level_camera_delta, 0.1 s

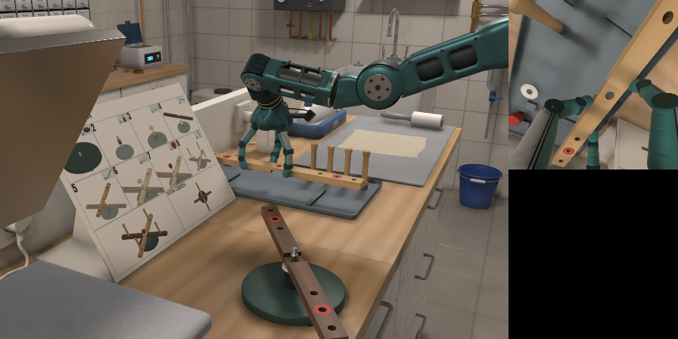R 44 411 1207, 0 100 0, -46 0 -89, 75, tips 0 -10 150, 56 32 153, -56 32 153. Base. Camera 481, 0 33 94, 100 -1 0

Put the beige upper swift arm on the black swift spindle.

R500485500500500500485t500511494i495497501m506497501 B500500500
